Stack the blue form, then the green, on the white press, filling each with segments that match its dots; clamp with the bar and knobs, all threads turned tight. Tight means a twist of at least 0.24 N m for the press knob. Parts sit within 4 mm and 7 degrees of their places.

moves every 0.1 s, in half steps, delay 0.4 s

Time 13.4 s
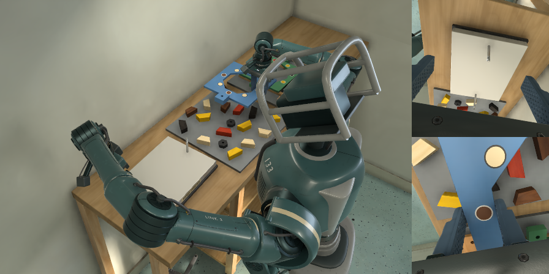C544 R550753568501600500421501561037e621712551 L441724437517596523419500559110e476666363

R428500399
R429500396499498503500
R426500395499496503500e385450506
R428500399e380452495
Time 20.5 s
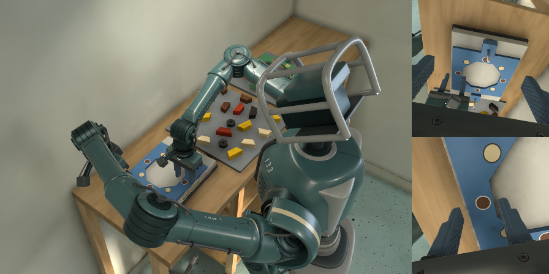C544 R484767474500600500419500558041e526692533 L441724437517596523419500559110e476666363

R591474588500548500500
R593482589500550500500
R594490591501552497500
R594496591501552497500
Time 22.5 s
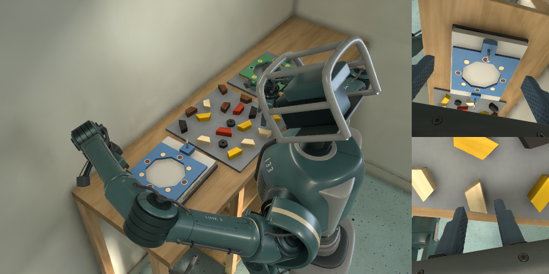C544 R556767543500600500532500595035e631719543 L441724437517596523419500559110e476666363

R501542487
R502554489
R500548493
R501534497
R500518500
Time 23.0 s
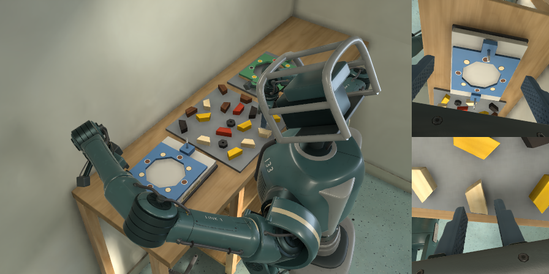C544 R556769542500600500531500595035e631719543 L441724437517596523419500559110e476666363

R498508501500500500465e498492504
Re496490505
hold
hold
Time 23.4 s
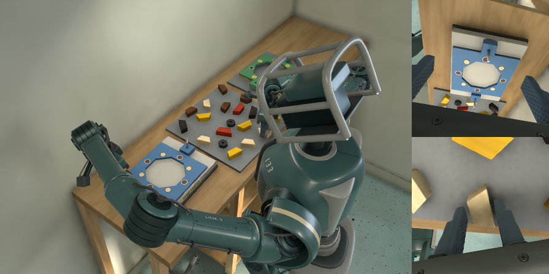C544 R557779541500600500531500595035e631717544 L441724437517596523419500559110e476666363

hold
hold
R502488499
R500470500
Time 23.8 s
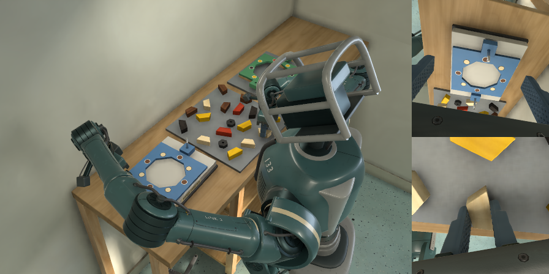C544 R556780541500600500531500595025e631716544 L441724437517596523419500559110e476666363

R494444502500502500500
R483422500500506500500
R457416483500514500500
R435422465500522500500
R420432443499530498500
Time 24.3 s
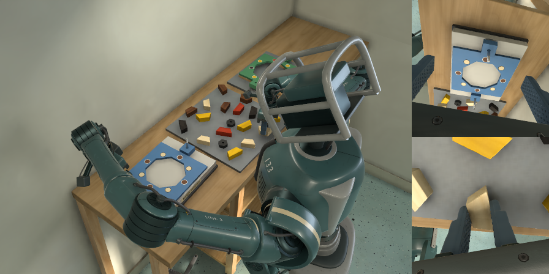C544 R556775541500600500532500595025e631716544 L441724437517596523419500559110e476666363

R413440429499536498500
R407454423500540500500
R400466425498544501500e356418523
R397478427498546501500
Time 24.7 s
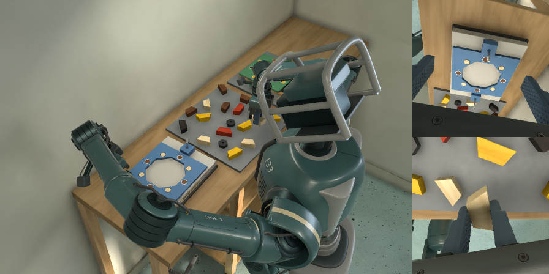C544 R546758536500600501543500590025e622712551 L441724437517596523419500559110e476666363

R393486428498548501500
R392496426498546501500
R390500427498546501500
R391506429499546503500
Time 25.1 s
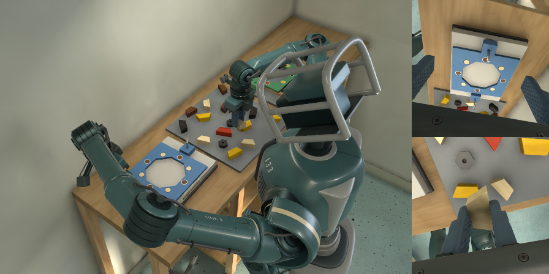C544 R526749520501600500568499574025e593697560 L441724437517596523419500559110e476666363

R395514431499544503500e382478445
R405532439498536501500
R416550448498528501500
R434560460501522502500
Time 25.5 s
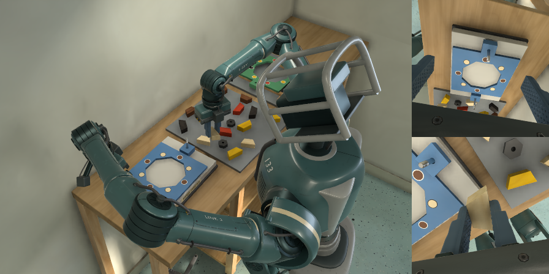C544 R504748505501600500588499547025e563685555 L441724437517596523419500559110e476666363

R448558470501516502500
R467544484
R484528494498504501500
R496514501
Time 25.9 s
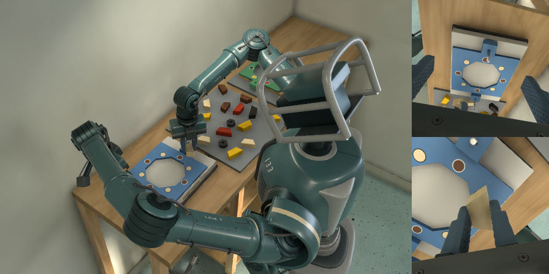C544 R485755492501600500597499525025e540683544 L441724437517596523419500559110e476666363

hold
hold
R500500500
R500502500
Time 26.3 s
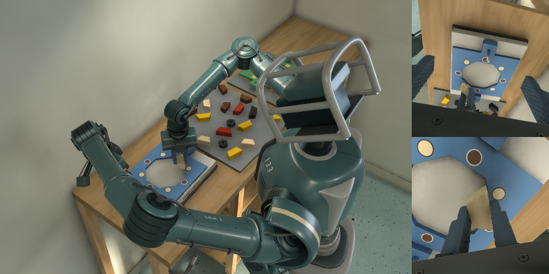C544 R479763489500600500598500519025e532688538 L441724437517596523419500559110e476666363

R497512499
R494524499501502502500
R496534498
R499538498500502500500
R503530501
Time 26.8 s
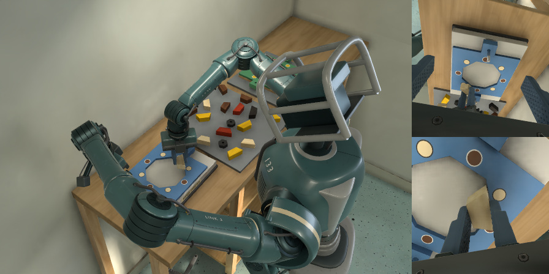C544 R479764489500600500598500519025e532688538 L441724437517596523419500559110e476666363

R506518501
hold
R501502502
hold
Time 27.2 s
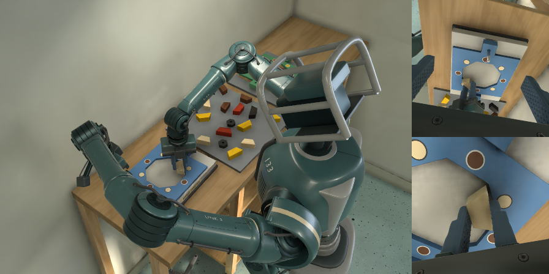C544 R479771488500600500598500518025e530691538 L441724437517596523419500559110e476666363

hold
R500500500500500500510
hold
hold
hold
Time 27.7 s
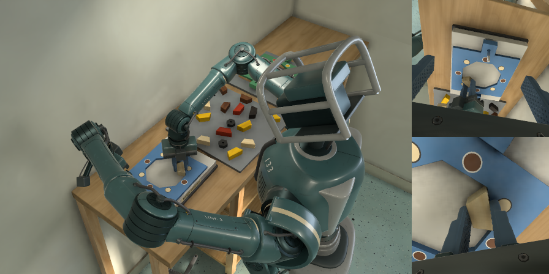C544 R479773489500600500598500518025e530693538 L441724437517596523419500559110e476666363

R500498500
R500486500
R501470502
R502444503
R506424508500502500500
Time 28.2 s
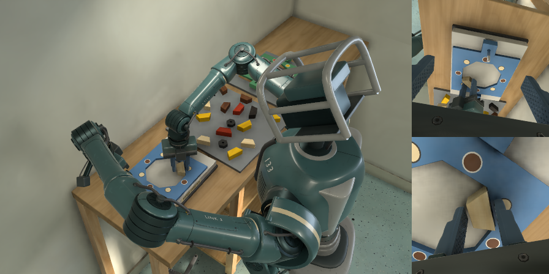C544 R479773489500600500598500518035e530693538 L441724437517596523419500559110e476666363

R513422530500506500500e537458518
R524432556500510500500
R537454586500516500500
R548472605500520500500
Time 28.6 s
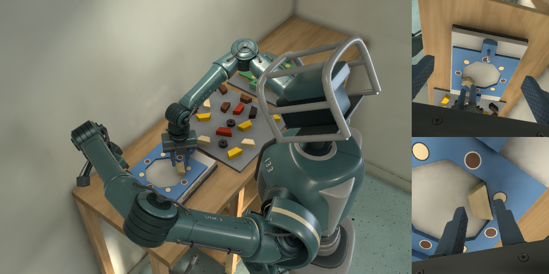C544 R480764489500600500598500518035e532690539 L441724437517596523419500559110e476666363

R554486618500524500500
R552490619501524497500
R552494619501524497500
R551498620502526499500e590516528
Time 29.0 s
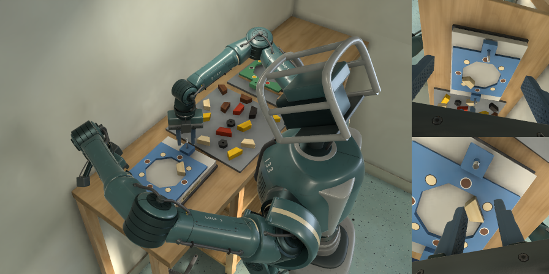C544 R486751503499600500600501508035e543683545 L441724437517596523419500559110e476666363

R551504620500526500500e588520522
R551512618500524500500e579524516
R551524618502522499500
R550532616502522499500
